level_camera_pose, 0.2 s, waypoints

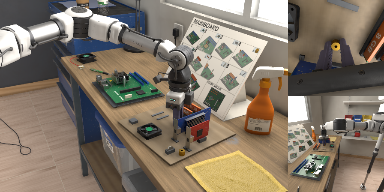R 107 540 900, 0 100 0, 43 0 90, 17. Base. Camera 1363, 0 44 90, 100 1 0
R527635475500600500543500590017 B500500500

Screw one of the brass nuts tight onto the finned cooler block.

R526634476501600499533500594014
